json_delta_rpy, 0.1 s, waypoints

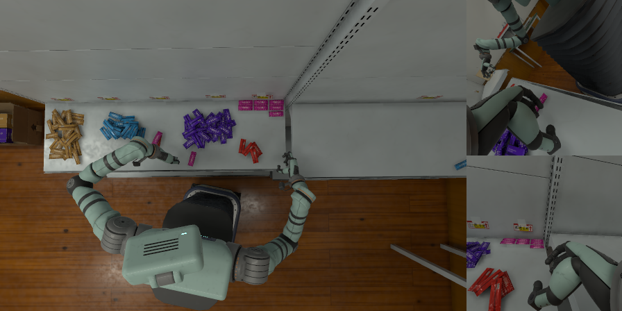R 474 -295 127, 16 60 -79, 97 -25 0, 22, tips 13 15 91, 14 63 92, 5 37 62. L 389 197 47, 8 1 -100, 20 98 3, 22, tips 14 -15 91, 14 -64 92, 5 -37 62. Base. Camera 413 -113 1174, 4 2 -100, 20 -98 -1

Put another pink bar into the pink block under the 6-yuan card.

{"right": {"position": {"x": 0.6, "y": -0.5, "z": -0.4}, "rotation": {"roll": -0.1, "pitch": 0.0, "yaw": 0.0}, "grip": 0.29, "thumb": {"thumb_x": 0.2, "thumb_y": -0.3, "thumb_z": 0.1}, "index": {"index_x": -0.3, "index_y": -0.9, "index_z": -0.1}, "middle": {"middle_x": 0.0, "middle_y": 0.1, "middle_z": -0.2}}, "left": {"position": {"x": 37.1, "y": 58.2, "z": 4.7}, "rotation": {"roll": -0.2, "pitch": -7.6, "yaw": -2.5}, "thumb": {"thumb_x": 0.0, "thumb_y": 0.1, "thumb_z": 0.0}, "index": {"index_x": 0.0, "index_y": -0.1, "index_z": 0.0}, "middle": {"middle_x": 0.0, "middle_y": -0.1, "middle_z": -0.6}}, "base": {"forward": -0.3, "left": 0.4, "turn_left": 0.0}}
